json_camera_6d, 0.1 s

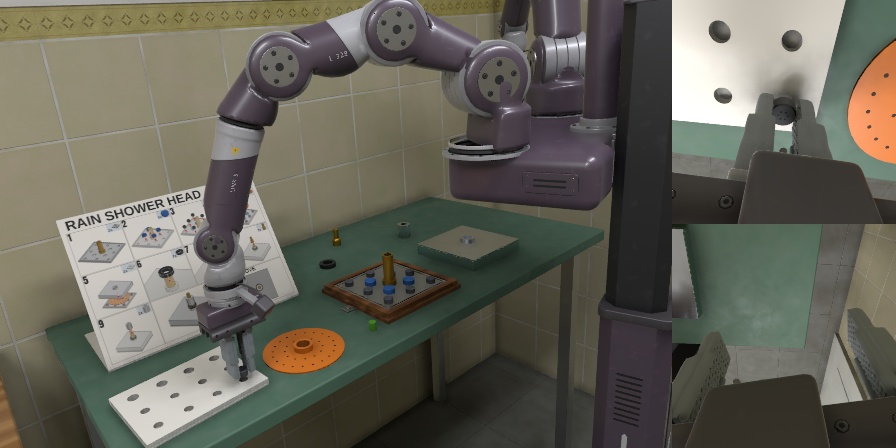R 485 -309 1434, 10 95 31, 61 -30 73, 94. L -158 235 864, 11 95 31, 78 -27 56, 18. Base. Camera 510, -10 -95 -31
{"right": {"position": [0.485, -0.309, 1.434], "rotation": [-0.789, -0.118, 0.603, 0.607, -0.305, 0.734], "gripper": 0.094}, "left": {"position": [-0.158, 0.235, 0.864], "rotation": [-0.612, -0.182, 0.770, 0.784, -0.269, 0.560], "gripper": 0.018}, "base": [0.000, 0.000, 0.000]}

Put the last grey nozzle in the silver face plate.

{"right": {"position": [0.485, -0.309, 1.434], "rotation": [-0.789, -0.118, 0.603, 0.607, -0.303, 0.735], "gripper": 0.094}, "left": {"position": [-0.142, 0.213, 0.882], "rotation": [-0.612, -0.182, 0.770, 0.784, -0.269, 0.559], "gripper": 0.000}, "base": [0.000, 0.000, 0.000]}
